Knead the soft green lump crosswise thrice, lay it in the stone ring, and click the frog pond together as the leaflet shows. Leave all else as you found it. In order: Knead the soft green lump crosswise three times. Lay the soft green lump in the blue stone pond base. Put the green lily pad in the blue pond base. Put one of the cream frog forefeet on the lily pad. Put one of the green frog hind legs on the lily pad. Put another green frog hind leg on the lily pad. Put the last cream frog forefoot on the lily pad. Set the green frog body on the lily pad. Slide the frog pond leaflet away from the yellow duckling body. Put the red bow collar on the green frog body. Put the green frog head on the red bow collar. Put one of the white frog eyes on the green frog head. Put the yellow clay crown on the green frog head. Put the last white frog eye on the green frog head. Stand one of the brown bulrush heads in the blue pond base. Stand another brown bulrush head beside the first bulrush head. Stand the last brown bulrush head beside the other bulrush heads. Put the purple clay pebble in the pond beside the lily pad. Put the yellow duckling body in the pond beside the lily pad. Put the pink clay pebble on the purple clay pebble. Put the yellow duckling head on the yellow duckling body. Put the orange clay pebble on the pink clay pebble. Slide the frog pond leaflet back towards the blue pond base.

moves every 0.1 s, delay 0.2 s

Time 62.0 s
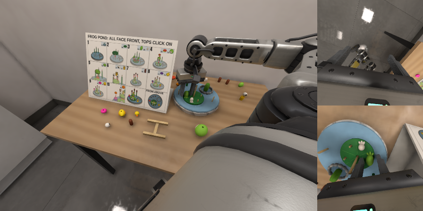C547 R535591356500600500402500482028e598531321 L388572249500600500511500599110e386526177 E460547

R500484500
R500472500
R500462500
R506459503500503500500
R519463507500509500500
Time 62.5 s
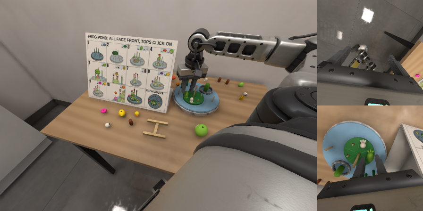C547 R535583356500600501402500482028e598531320 L388572249500600500511500599110e386526177 E460547

R532477511500514500514
R540495514500518500500
R544507516500521499500
R546511517500521499500
R546511516500521500500e512501484
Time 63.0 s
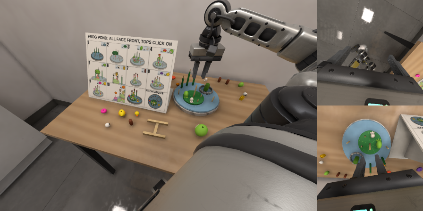C547 R550570362500600501400500506028e604530313 L388572249500600500511500599110e386526177 E460547

R545511516500521500500e508502488
R545510517500520500500e506502491
R545510516500520500500
R545511516501521500500
R546511516500521499500
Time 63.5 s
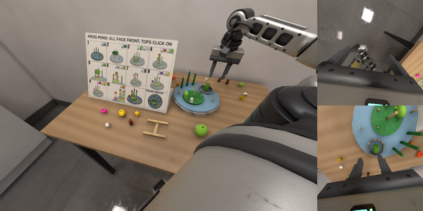C547 R575576371500600500410500544042e608530307 L388572249500600500511500599110e386526177 E460547

R546510516500521499500
R545510516501521499500
R545511516501520500500
R544511517500520500500
R540511516500519499500
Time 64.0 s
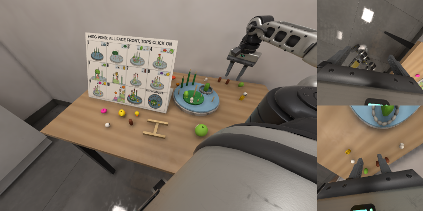C547 R601582379500600500435500576042e607530308 L388572249500600500511500599110e386526177 E460547

R534511513501516499500
R526510510501512499500
R517509507500508500500
R510506505500505500500
hold
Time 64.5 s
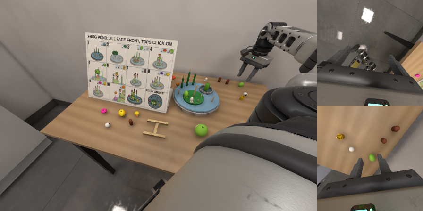C547 R619588386500600500460500592042e601531317 L388572249500600500511500599110e386526177 E460547

hold
hold
R500500500
R501503501500500500494
R503508503500499500500
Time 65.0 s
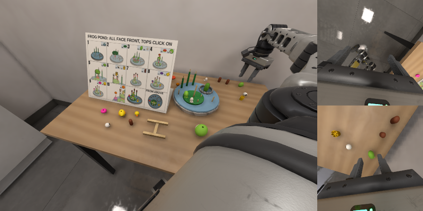C547 R621589387500600500463500593042e600531318 L388572249500600500511500599110e386526177 E460547

R504513504
R503518502
R501520501
R500518500
R500514500
